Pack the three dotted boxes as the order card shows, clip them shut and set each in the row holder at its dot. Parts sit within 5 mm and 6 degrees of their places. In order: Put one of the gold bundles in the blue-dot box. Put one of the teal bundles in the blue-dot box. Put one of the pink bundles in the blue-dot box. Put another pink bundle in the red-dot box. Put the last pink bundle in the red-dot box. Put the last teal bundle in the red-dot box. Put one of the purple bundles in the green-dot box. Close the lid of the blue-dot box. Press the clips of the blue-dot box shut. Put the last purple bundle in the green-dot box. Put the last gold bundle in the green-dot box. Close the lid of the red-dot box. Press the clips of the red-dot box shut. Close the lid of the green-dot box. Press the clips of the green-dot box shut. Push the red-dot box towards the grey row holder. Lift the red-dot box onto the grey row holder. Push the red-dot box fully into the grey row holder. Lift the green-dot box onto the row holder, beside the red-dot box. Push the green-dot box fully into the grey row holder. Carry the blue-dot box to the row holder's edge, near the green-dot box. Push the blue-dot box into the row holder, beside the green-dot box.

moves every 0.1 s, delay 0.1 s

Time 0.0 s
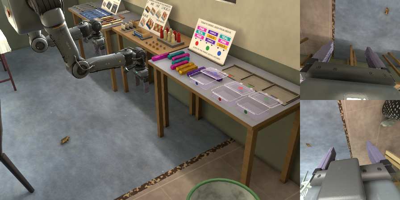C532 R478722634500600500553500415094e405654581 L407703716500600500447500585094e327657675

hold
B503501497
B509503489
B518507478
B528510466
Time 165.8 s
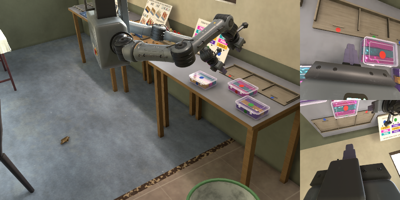C532 R619672642544573552434487574000e532637560 L616739702564573524548487413000e506670722

R500505500e500506500 L500499500e501503503
R500507500e500507500 Le501504504
R500508500e500508500 Le501505504
R500510500e500510500 Le501505504
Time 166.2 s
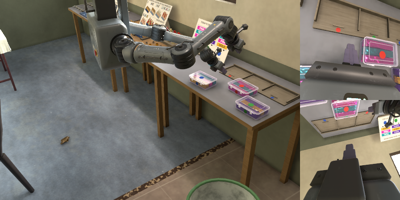C532 R619675642544573552434487574000e532639560 L616739702564573524548487413000e506671723

R500512500e500512500 Le501506504
R500513500e500513500 Le502507504
R500514500e500515500 Le502508505
R500515500e500517500 Le501509505
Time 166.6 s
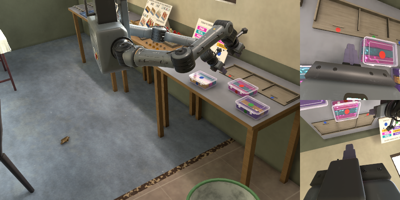C532 R619681642544573552434487574000e532644560 L616739702564573524548487413000e507674725

R500517500e500517500 Le501509504
R500519500e500518500 Le502509503
R500519500e500520500 Le502510503
R500519500e500520500 Le502511503
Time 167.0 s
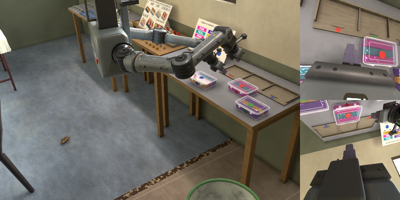C532 R619688642544573552434487574000e532651560 L616739702564573524548486413000e508678727

R500521500e500521500 Le501511502
R500522500e500521500 Le501510501
R500523500e500520500 Le501510501
R500522500e500520499 Le501510501
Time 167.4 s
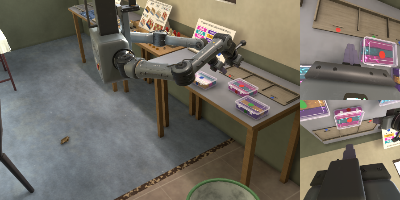C532 R619698642543573552434487574000e533661560 L616739702564573524548487413000e508682728

R500520500e500519499 Le501508500
R500517500e500517500 Le501508499
R500518500e500518500 Le501509499
R500518500e500518500 Le501509499
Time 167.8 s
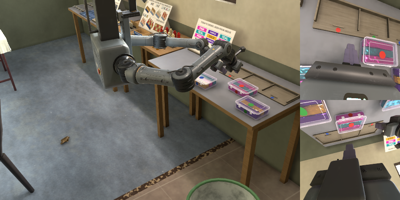C532 R619706642544573552434487574000e532669560 L616739702564573524548487413000e509686728

R500518500e500518500 Le501509498
R500519500e500520500 Le501510498
R500521500e500521500 Le501510497
R500521500e500521500 Le501509497
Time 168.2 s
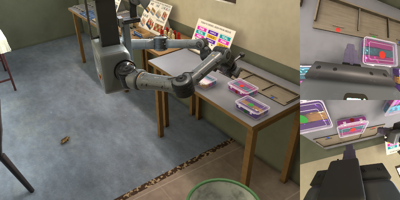C532 R619715642544573552434487574000e532677560 L616739702564573524548487413000e509691728

R500520500e500521500 Le500509497
R500519500e500520500 Le500508496
R500517500e500519501 Le500509495
R500516500e500519501 Le500509495
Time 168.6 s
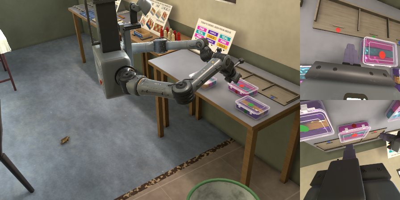C532 R619724642544573552434487574000e532686560 L616739702564573524548487413000e509695727

R500515500e500517501 Le500507496
R500514500e500514500 Le500506496
R500513500e500512500 Le500505497
R500511500e500511500 Le500504497
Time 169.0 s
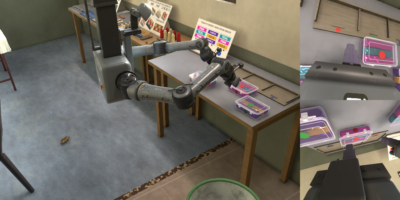C532 R619730642544573552434487574000e532694560 L616739702564573524548487413000e509698725

R500509500e500509500 Le500503497
R500508500e500507500 L500501500
R500506500e500505500
R500504500e500504500 L500501500
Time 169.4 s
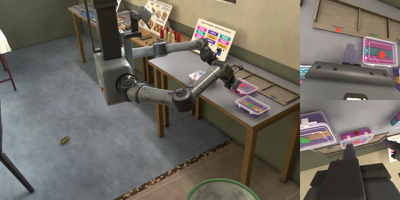C532 R619734642544573552434487574000e533698560 L616739702564573524548487413000e509700724

hold
hold
hold
hold
R508502501 L501501497498502500500
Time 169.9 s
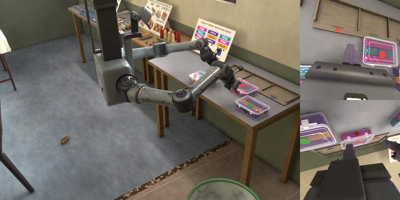C532 R619734642544573552434487574000e533699560 L616739702564573524548487413000e509700723

R518504502500501500500 L502501493496504501500
R533505505500503500500 L504500488493506501500
R545507506500503500500 L506501483491509502500
R550510507500504500500 L507505482490510502500
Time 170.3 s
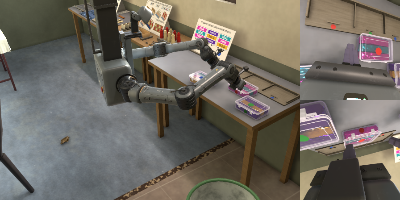C532 R629736643545573551435487575000e536698566 L617739697564575514542481411000e509700724

R548514507500504499500 L507510483490510502500
R534523509 L508521489494506501500
R518532509 L509528494498502500500
R506530508 L506525495
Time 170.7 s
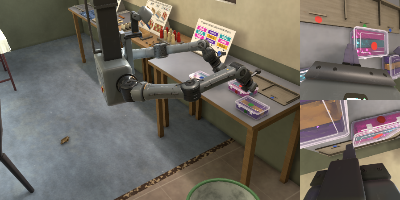C532 R647744646546573550438487577000e544699584 L620746692563578499533472410000e509702722

R499520506 L504517495
R497509506 L505508495
R497503505 L505502495
R498500504 L504499495e499498489
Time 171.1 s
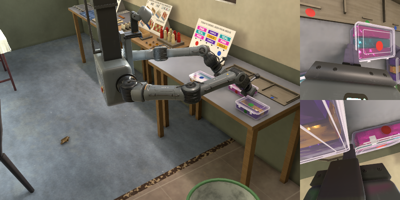C532 R647752649547573550438487578000e545703585 L622752689563578498533472410000e509704717

R497500504 L502500496
R496500506500500500500 L502500495
R496500507 L503500494e499499492
R496500507 L502500493
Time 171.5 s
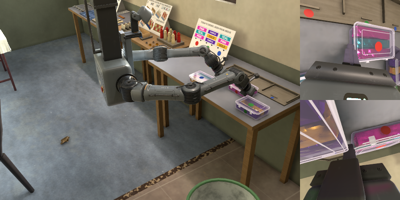C532 R646752649548573548440488579000e545704585 L623752689562578500534473410000e508703713

hold
hold
R496495508 L501495493
R496488508 L501488494e500496500
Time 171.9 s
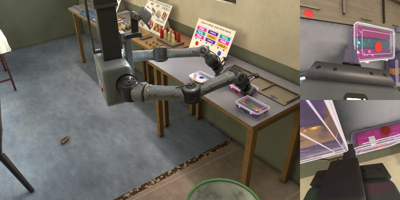C532 R646752649548573548440488579000e545704584 L623752689562578500534473410000e508703712

R496479512 L501478497e501496508
R497474519 L501472504e501498517
R495479532 L500478517e502505528
R493489544 L498488529e502510536
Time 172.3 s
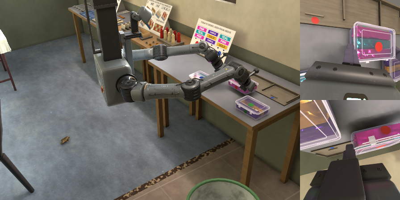C532 R646743652548573548440488579000e545700587 L623744692562578500534473410000e508701715

R491496552 L496495538e500512540
R491499556 L496497541e498514540
R491500557 L496499542e497512538
R491500556501498500500 L496499541498501499500
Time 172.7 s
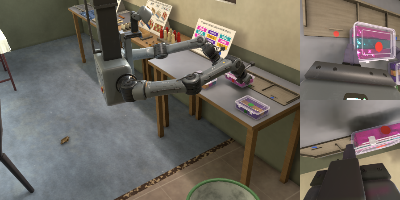C532 R645742671548574548440488579000e547698598 L621742711562579500534473410000e509706732

R491500556 L496499541
R491499556501498500500 L496498541
R491499553 L496498538
R491500547501498500500 L497498532
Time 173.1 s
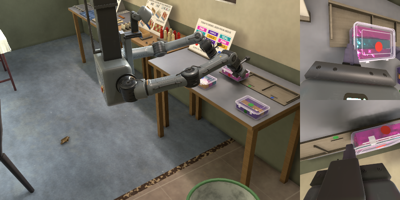C532 R643743692548574548439488578000e547697617 L620743732562579500535473410000e507709746

R493500535 L499499521
R495499524 L500498510499501498500
R496498515 L502498501
hold
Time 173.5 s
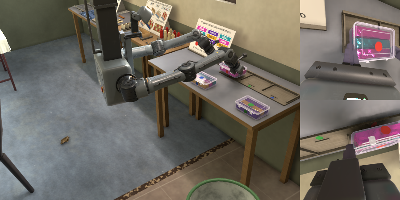C532 R642743703547574548439488578000e544697632 L618743743562578501535473410000e505709753

L503497493
hold
hold
R498504509 L504501495499501499500
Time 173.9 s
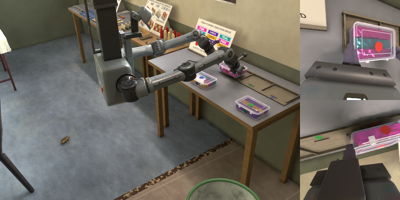C532 R642743703547574548439488578000e544697633 L619743743562578501535473410000e505709753

R500507511501498500500 L505505496
R500509511 L505507496
R499508510501498500500e496505511 L504507496
R498508509e499504503 L504506494
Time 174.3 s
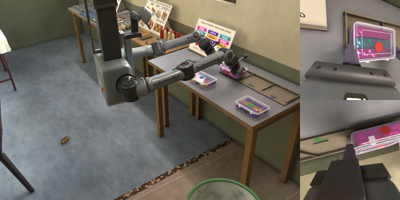C532 R643746704547573549438488578000e543699638 L620747744562579501536473410000e505710753

R498507507e501503498 L503505494
R500505502 L501502497
R502502498501500500500 L497500502
R501501492 L491500504
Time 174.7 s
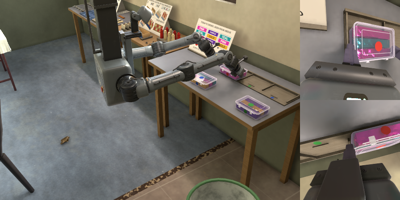C532 R644749704547573550438488577000e543700638 L620748744562578500535472410000e505712753

R499500486 L485502503
R496497485 L475508493502499500500
R493493486 L468513483505497500500
R488486482 L471510475507496501500
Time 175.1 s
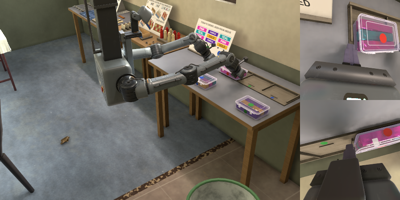C532 R643748699547573550438487577000e546700627 L611751743563578502535474410000e501719761

R485480476 L480504468509495501540
R488474473 L498500461509494501540
R492472475 L514501458508494501540
R495478483 L526500462509494500540
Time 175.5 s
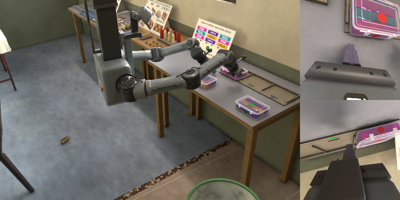C532 R637738689547573550438488578000e548696609 L605753728562577517542485411000e502724757

R496486490 L530500469510494500540
R497494496 L529500481510493500500
L526499492509493500500
L519499500
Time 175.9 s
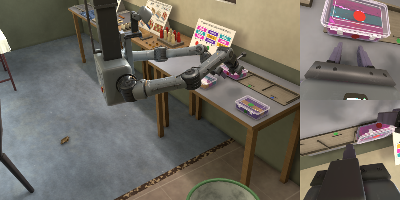C532 R635733685547573550438487577000e547693603 L617753717559573533551498414044e509714734

L512499504502499499500
L508500507
R500500501 L508499507501500499500
L511499507503500496500
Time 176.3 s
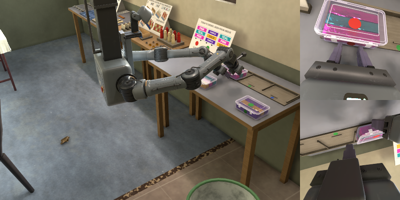C532 R635733685547573550438487577000e547693603 L622753718559572537553500415044e509709723

L513499508505500493500
L514499510506500491500
L514499510506500490500
L511500508505500492500
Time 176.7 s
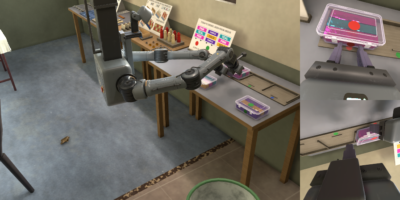C532 R635733685547573550438487577000e547693603 L628752722566562542553500415044e509711723

L509500506504500495500
L508500504503500496500
L507500504502500496500
hold
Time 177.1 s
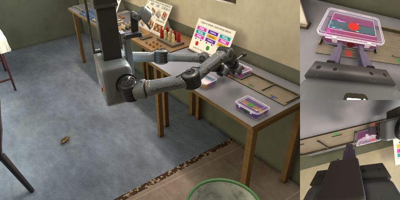C532 R635733685547573550438487577000e547693603 L632752724571554545553500415044e509713723

L501500502501500499500
hold
hold
hold
hold
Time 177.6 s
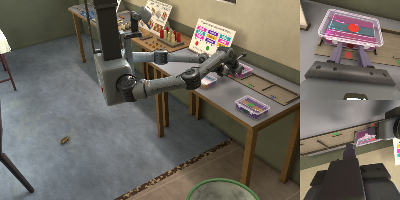C532 R635733685547573550438487577000e547693603 L633752724572553545553500415044e509714724

hold
L501501501
hold
hold
hold
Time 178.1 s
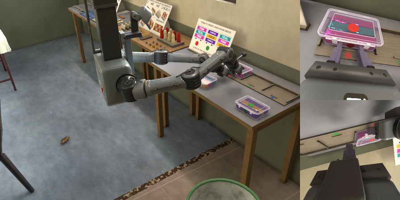C532 R635733685547573550438487577000e547693603 L633753725572553545553500415044e509714723

R502500493501500499500 L495496497
R505501485502499498500 L489491494
R509502472504498495500 L482480494
R511502462505498493500 L477470495499500501460
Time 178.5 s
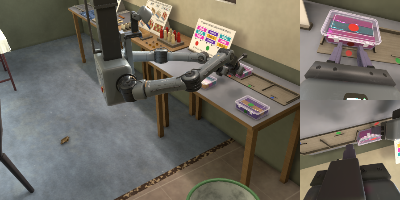C532 R637733681548571552437487576000e547694599 L629750723572553545553500415044e509714728

R513503455506498492500 L477466490499501500460
R514502454506498492500 L481468481498502499460
R514503453506498492500 L489480470495506498500
R514502453506498492500 L497492461492510497500
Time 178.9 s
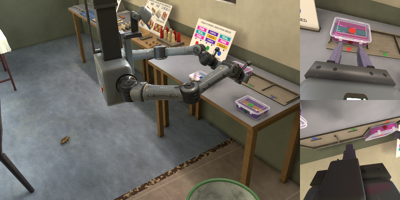C532 R642734661555560558433489574000e543700580 L620736717574553542551497414038e508712738

R514502453507498492500 L500499454491511496469
R514502454507497491500 L501501449490511495500e500510497
R514502453506497491500 L502502446490511496500e501512492
R513502453506498492500 L502501446491511496500e501508490
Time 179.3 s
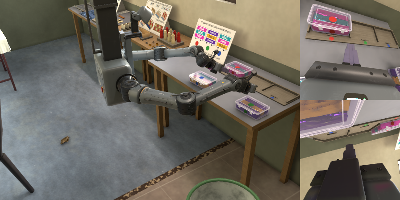C532 R647735640560547565429492570000e537707566 L619736697582553521535482408000e508714738

R513501455506498492500 L502501447491512495500
R512502459506498493500 L501502448491512495500
R509501470505499494500 L501501450491511496500
R506501480503500496500 L501500453491510496500
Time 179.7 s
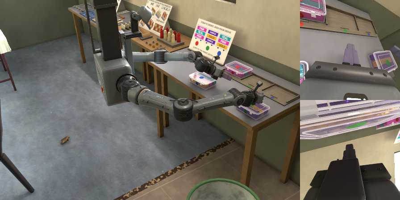C532 R651736621562534570427495568000e532711558 L619736673587549499518467407000e508717734

R503501490 L500501465494507497500
L500501479496505498500
L500500490
R500500502
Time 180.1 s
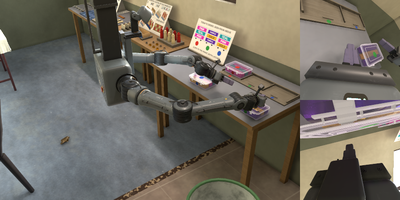C532 R652736617563531571426496568000e531712557 L619737660588546487508459409000e509719729

L500500500
hold
B500500499
B500500489
B500500472
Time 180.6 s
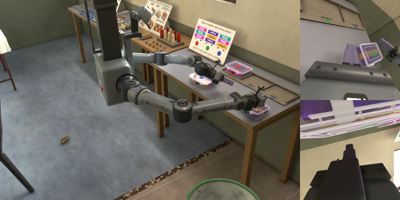C532 R652736617563531571427496568000e531712557 L619737659588546487507459409000e509719729

B500500458
B500500456
B500500465
B500500483
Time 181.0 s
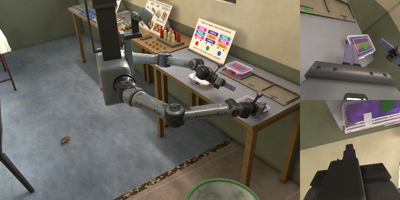C532 R646736594571531563434496575000e519712547 L617737639586546477498459409000e515719721

hold
hold
hold
hold
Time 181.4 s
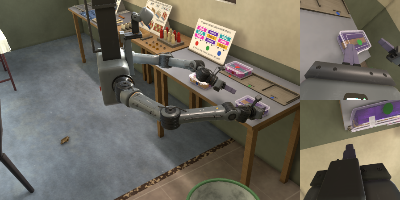C532 R644736589572531562436495577000e516712545 L616737635585546475495459409000e517719718

hold
hold
hold
R501508502 L501508501
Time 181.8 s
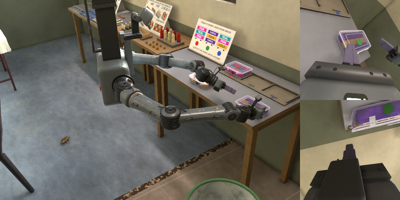C532 R644736588572531561436496577000e515712545 L616737634585546475495459409000e517719718

R502518503500499500500 L503517500
R503528505 L504528499500499500500
R504533507501499499500 L505533499
R501530507 L505529497
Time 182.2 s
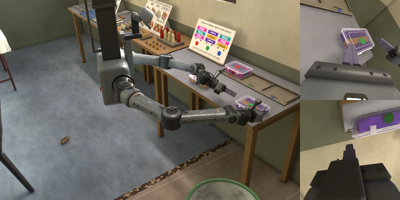C532 R645743589572531562436496576000e517715546 L617744634585546475496459409000e517721718

R498520506 L505519496
R496509505 L504509494
R496503504 L503503494
R497500503 L503500496
